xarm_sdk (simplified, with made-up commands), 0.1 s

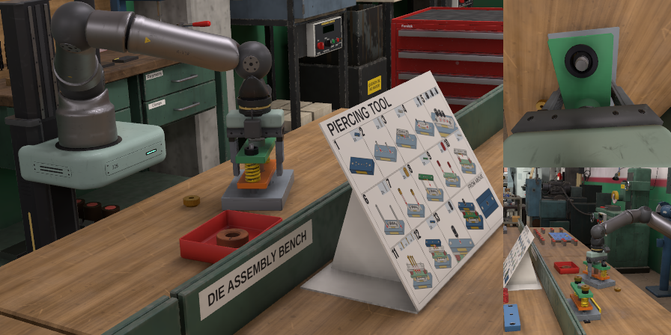R 606 -103 55, 0 0 -100, 92 39 0, 78. Base. Camera 1495 -1476 552, -53 80 -29, 84 54 -5
arm.set_servo_cartesian([605.6, -102.5, 54.9, -180.0, -0.2, 112.8])
arm.set_gripper_position(602)
base.move(0.0, 0.0, 0.0)

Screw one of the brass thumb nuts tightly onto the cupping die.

arm.set_servo_cartesian([604.6, -102.7, 62.4, -179.9, -0.2, 112.8])
